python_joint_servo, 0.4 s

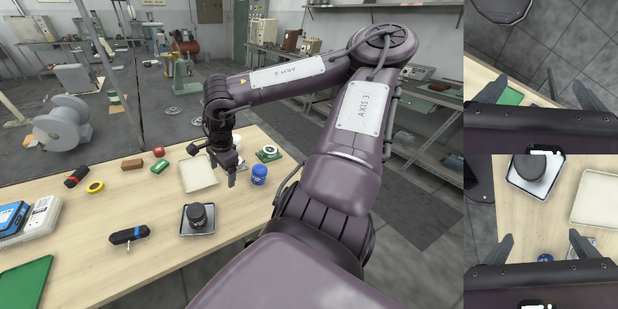R joints -2 120 4 129 -71 24 -119, 353 -357 172, 0 0 -100, 96 -30 0, 94. L joints 3 129 13 120 -80 41 127, 363 360 277, 0 0 -100, 0 100 0, 110. Torso joints 672. Base. Head -54 41. Camera 103 -68 592, 44 -61 -66, -81 -59 0
right.servo_j([-0.027, 2.096, 0.067, 2.245, -1.240, 0.421, -2.069])
right.gripper.move(0.094)
left.servo_j([0.056, 2.258, 0.218, 2.101, -1.398, 0.718, 2.225])
left.gripper.move(0.110)
torso.move(0.672)
base.move(0.000, 0.000, 0.000)
head.move(-0.940, 0.716)

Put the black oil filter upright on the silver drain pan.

finish()
